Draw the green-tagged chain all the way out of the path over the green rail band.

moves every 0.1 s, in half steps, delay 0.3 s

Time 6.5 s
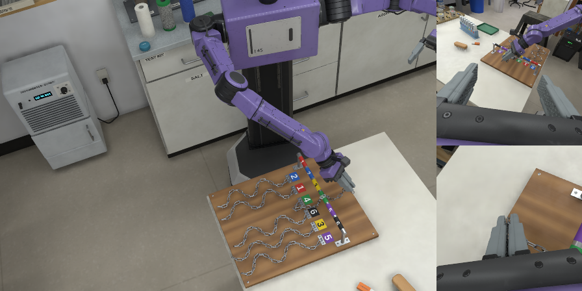C551 R568876486554576465446500416007e474798544 L632806552433535435431501572094e635815660

hold
hold
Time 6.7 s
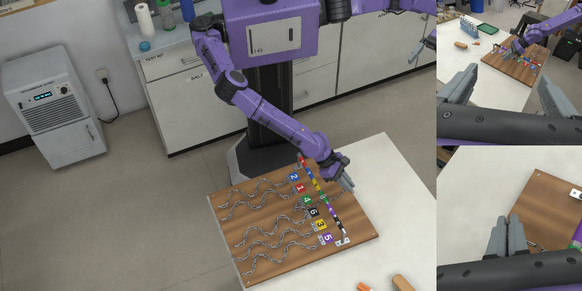C551 R568876486554577465446500416007e474797544 L632806552433535435431501572094e635815660

R496486500
R490470497
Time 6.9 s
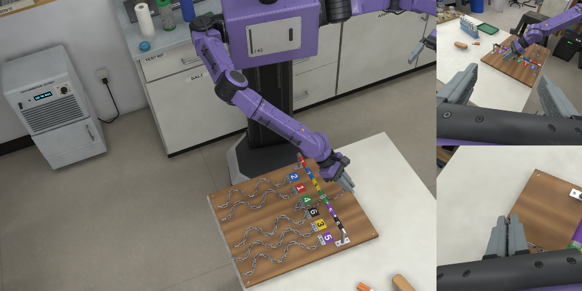C551 R568876486554577465446500416007e474797544 L632806552433535435431501572094e635815660

R476444495
R460424492499502498500
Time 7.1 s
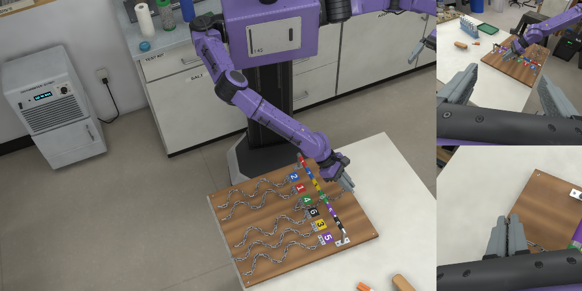C551 R568876486554577465446500416007e474797544 L632806552433535435431501572094e635815660

R439410488499504498500
R421404487499506498500
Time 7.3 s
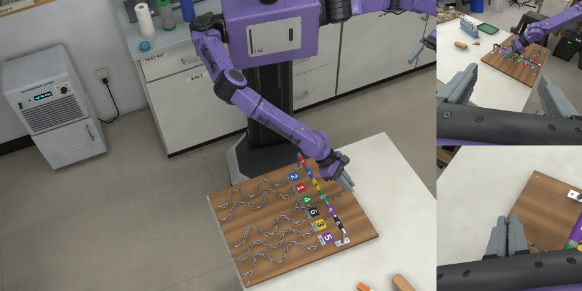C551 R567873486554576465446500416007e473796544 L632806552433535435431501572094e635815660

R403408485500508500500
R393416485500510500500
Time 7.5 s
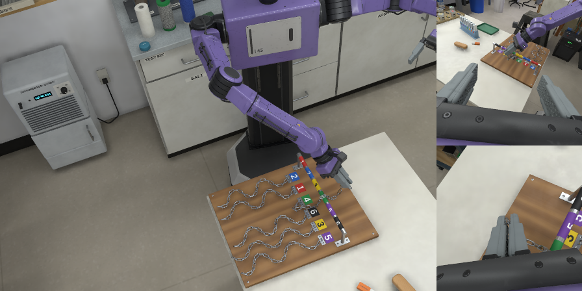C551 R564867485554576464445500416007e470791543 L632806552433535435431501572094e635815660

R383426483499510498500
R378436482499512498500
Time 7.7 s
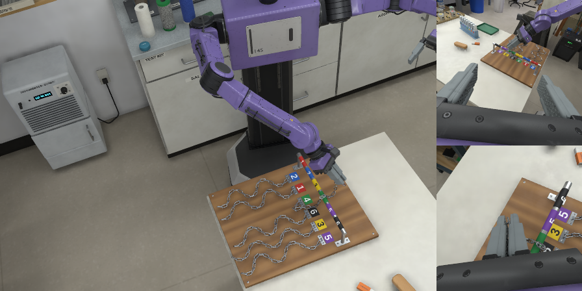C551 R557859483554576463444500417007e463784542 L632806552433535435431501572094e635815660

R373446480499514498500e400452525
R370456482497516499500
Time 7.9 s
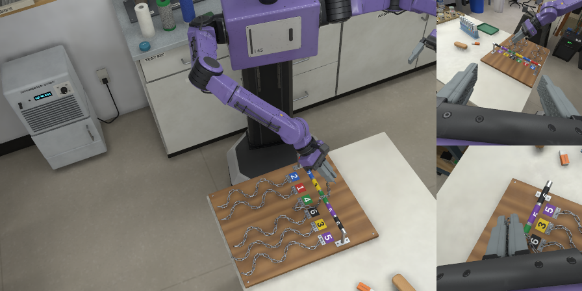C551 R548852482553575461441500419007e455778542 L632806552433535435431501572094e635815660

R367468481497518499500
R364476479497518499500
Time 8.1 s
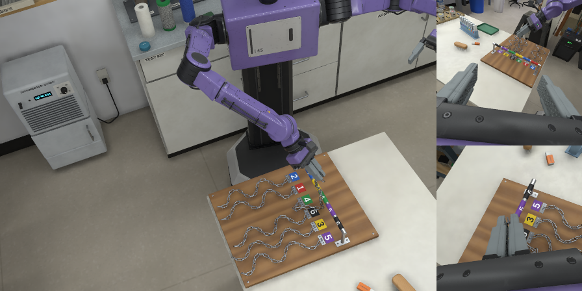C551 R538847480552575459439500421007e446773544 L632806552433535435431501572094e635815660

R362486478499518498500
R359496477499518498500
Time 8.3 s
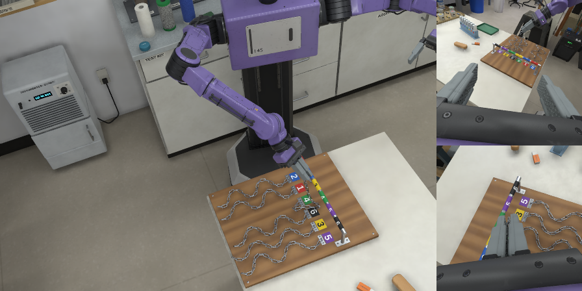C551 R527843479551574456435499424007e438769546 L632806552433535435431501572094e635814660

R362510478498518496500
R364522478497518497500
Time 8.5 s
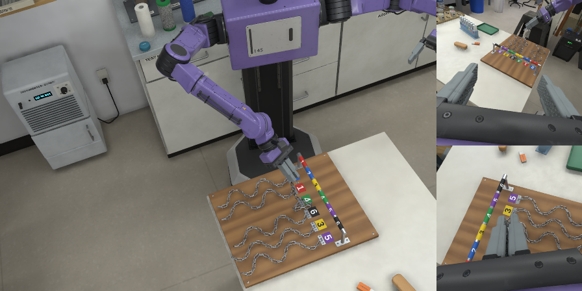C551 R516841477549573453431499428007e430767549 L632806552433535435431501572094e635814660

R368536478497518497500
R373548478497518499500
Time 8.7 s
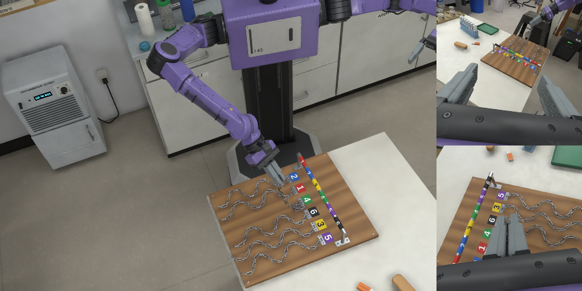C551 R505841475547573450428499431007e423767552 L632806552433535435431501572094e635814660

R383568478499516498500
R394582478497516499500
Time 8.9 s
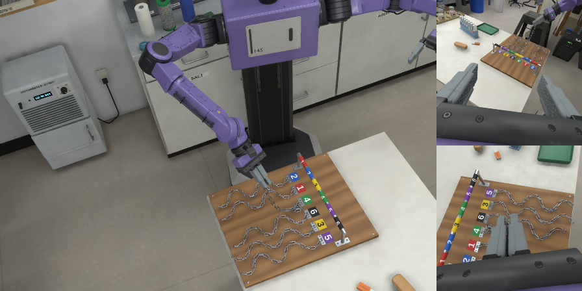C551 R493842473545572447424500435007e416768555 L632806552433535435431501572094e635814660

R411600478497514499500
R427612480497512499500
